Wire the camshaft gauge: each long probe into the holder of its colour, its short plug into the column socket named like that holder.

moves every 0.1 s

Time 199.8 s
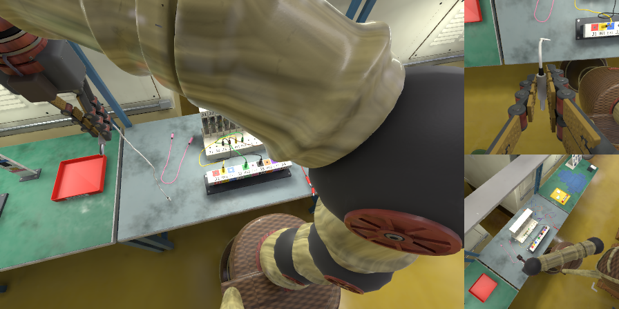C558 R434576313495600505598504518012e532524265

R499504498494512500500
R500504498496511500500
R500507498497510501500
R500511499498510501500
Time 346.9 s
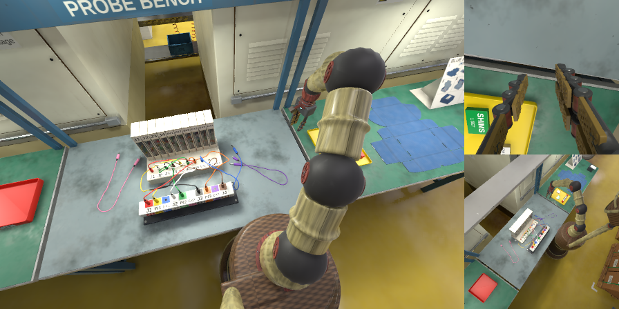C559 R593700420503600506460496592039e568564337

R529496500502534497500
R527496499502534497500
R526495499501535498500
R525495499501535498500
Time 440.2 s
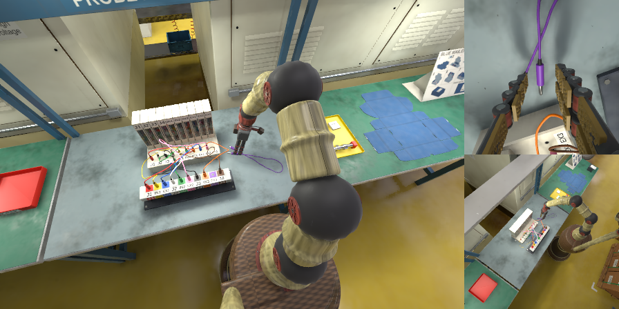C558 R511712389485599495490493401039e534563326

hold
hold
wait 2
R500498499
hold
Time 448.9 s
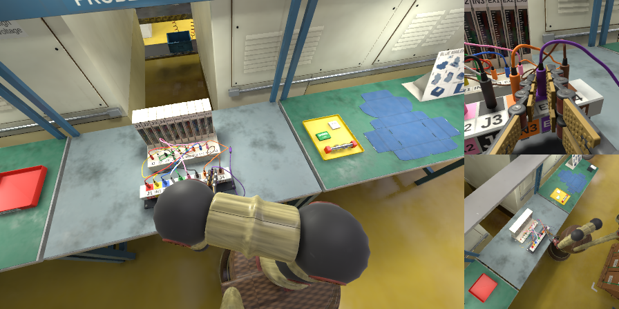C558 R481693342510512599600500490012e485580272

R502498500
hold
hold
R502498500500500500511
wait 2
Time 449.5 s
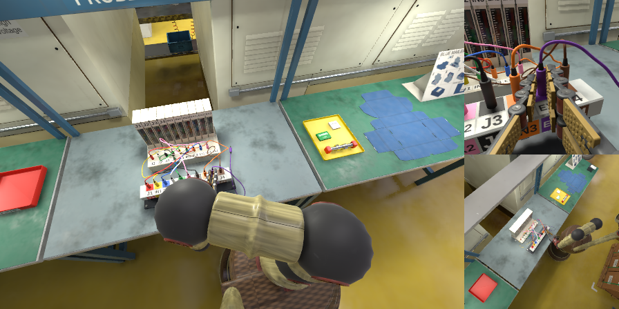C558 R482692342509514599600500491012e486579272

hold
hold
hold
hold
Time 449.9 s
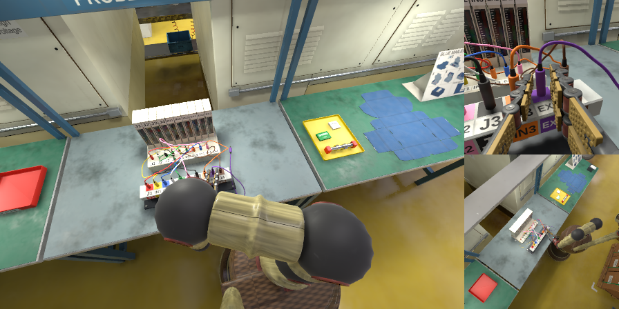C558 R482692342510514599600499490023e486579272

R500499499
hold
hold
R501496496
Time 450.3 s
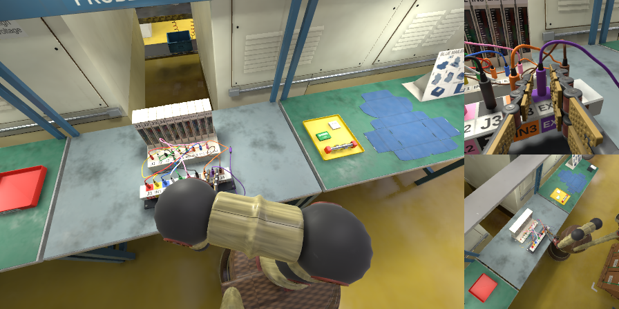C558 R482692342510514599600499490023e486579271

R500491490
R500482485
R500471484500500500500
R501468487498504500516
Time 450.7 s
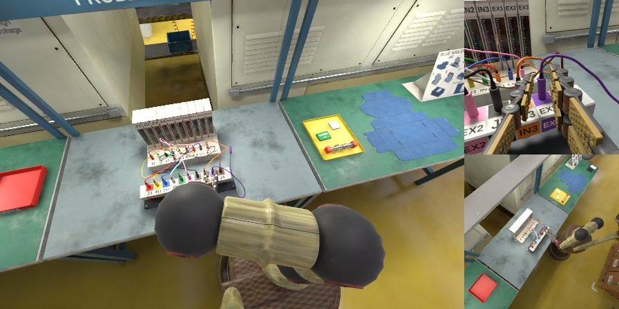C558 R481684337509514599600499491023e489573267

R503473492494513501500
R507479495490521502500
R510481496488526504500
R516481497487529507500
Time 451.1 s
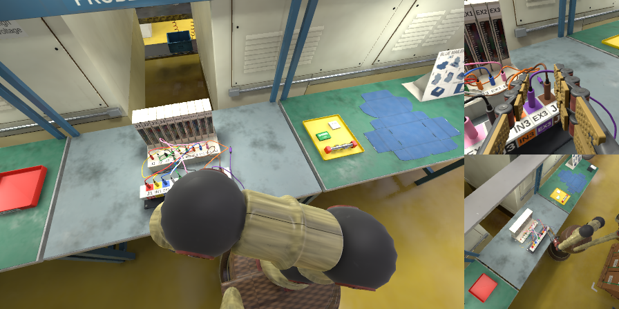C558 R484676334535528589593500463039e496561266

R520483498487530509500
R523486500488531510500
R524489502489530511500
R524491505490530513500
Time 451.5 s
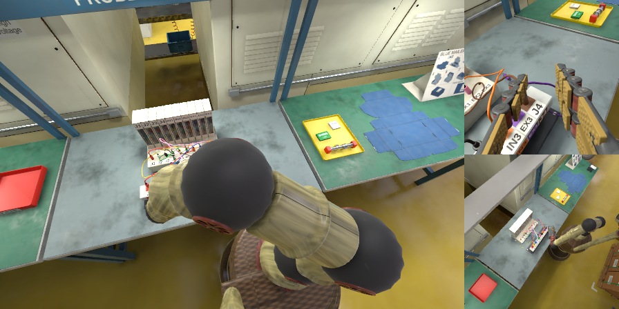C558 R493672335561549562570503429039e503551272

R525494508491530514500
R524497510492530515500
R522500513494529515500
R520502515496528516500
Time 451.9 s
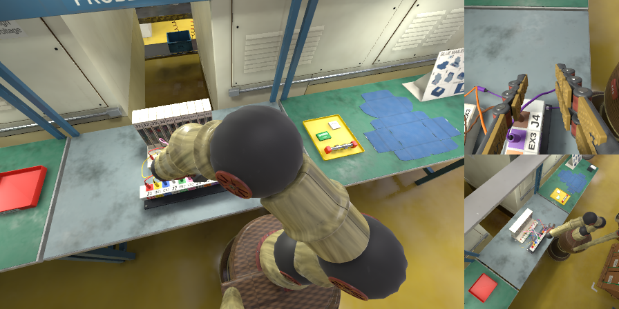C558 R501672339568568528534505406039e511546280

R519504518497528516500
R516506520498528516500
R514509523499528516500
R511512525500528517500
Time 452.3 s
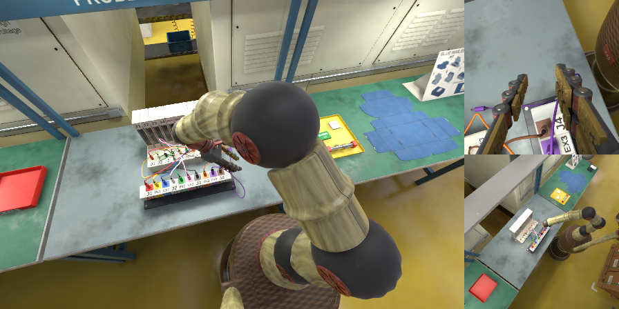C558 R507675348556583500494505400039e518545289

R509513527502528517500
R507515528503528516500
R504517529504528516500
R501518531506528516500
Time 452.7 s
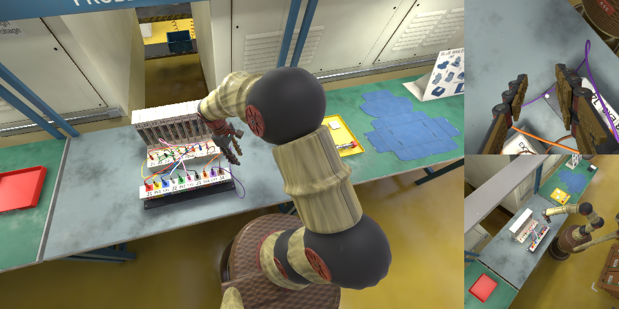C558 R508682359533593485454502411039e523548299

R500519533507528515500
R498521533508529515500
R496522532509529514500
R494523531510529513500
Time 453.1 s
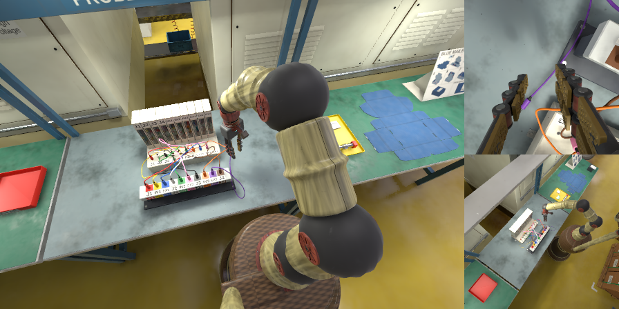C558 R507692373508599487422498437039e528552308

R493524529511528512500
R493525527512529511500
R493526524513529509500
R494525520513528507500
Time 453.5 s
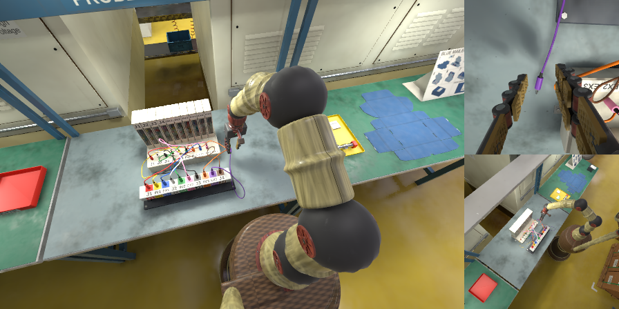C558 R504702384492600504404493473039e530556312

R495524514512526505500
R496520508511521504500
R497514504508516502500
R498508500505510501500
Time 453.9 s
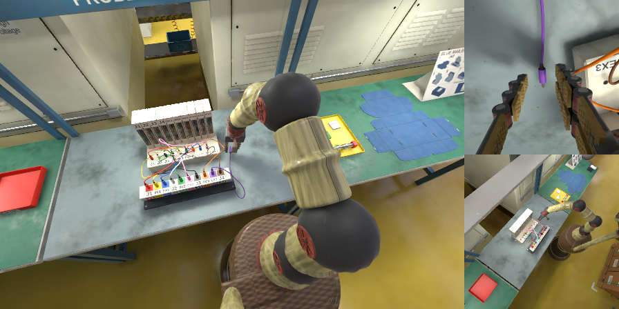C558 R502710389491598518400491500039e529560314

hold
hold
R501498499
hold
R501500499501499500482
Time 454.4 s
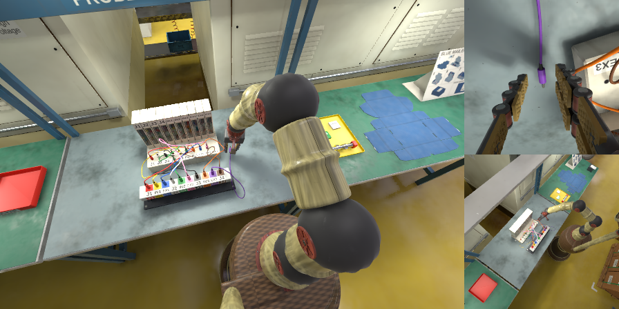C558 R502711388491598520400491502039e529560313

R501508500501496500500
R501517500501494500500
R501520502500495500500
R500518503
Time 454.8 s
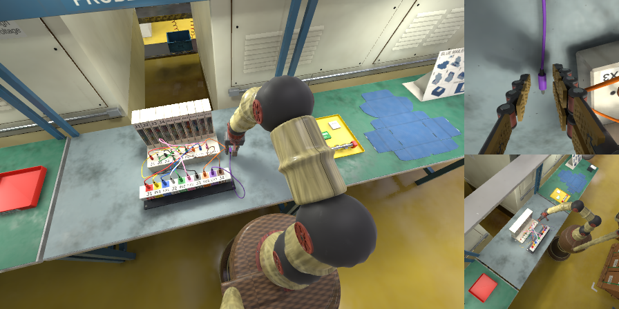C558 R502717389490598520401491496027e528564317

R499513503
R499511501
R500507501
R501504500
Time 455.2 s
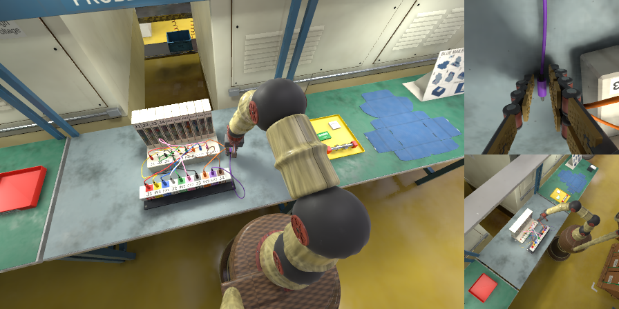C558 R502722390490598520401491495021e527568320

hold
R501501499500500501486
hold
R501501499500500500500
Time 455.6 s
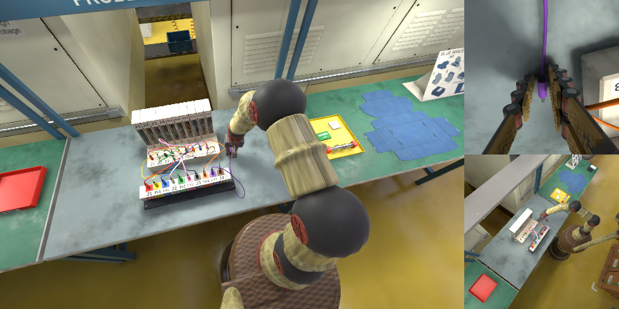C558 R501722390489597520401490495021e527568320

hold
hold
hold
hold
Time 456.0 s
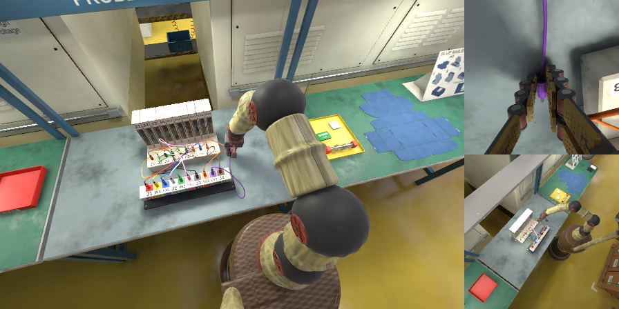C558 R501722390490597520401491495013e527568320

hold
hold
hold
hold
hold
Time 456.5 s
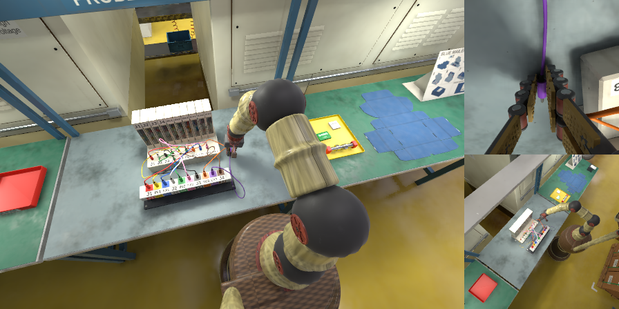C558 R501722390489597520401490495012e527568320

R502497499
R502492499
R502482499
R502473498499501500500
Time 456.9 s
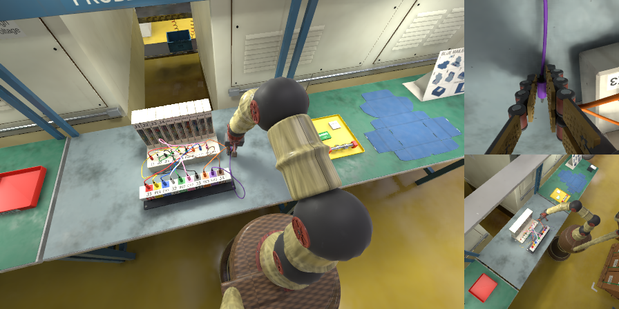C559 R502718390490597520401491495012e527566318

R508466499494505500500
R515462501487510500500
R522455501481514501500
R524448500477516502500
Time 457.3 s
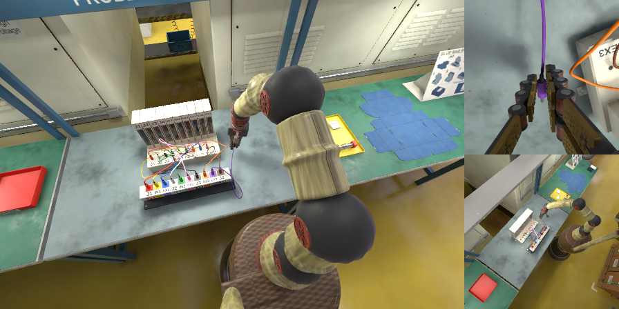C558 R508702390491599503401490512012e531559317

R523443496477517504500
R521442492477517505500
R518442489478516507500
R517442488479516508500
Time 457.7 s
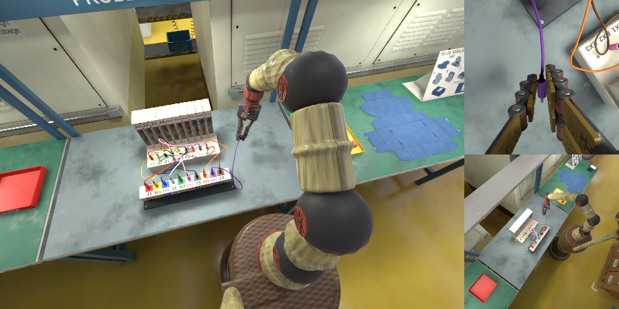C558 R515680387480595477407490537012e538553318

R516441488480515509500
R515441488481515510500
R510440489481516512500
R504440490481516513500
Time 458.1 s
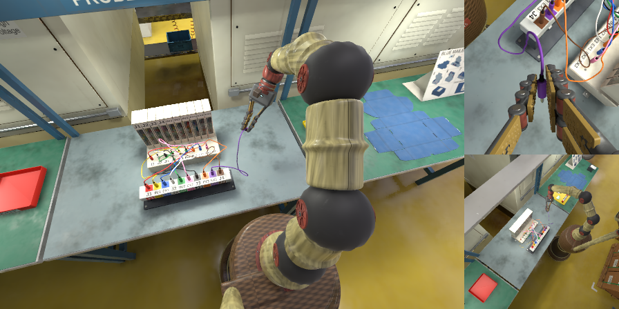C558 R519660383464585462418490556012e546549317

R495439492482516514500
R488440494484515514500
R480441495486515514500
R474444496488515514500
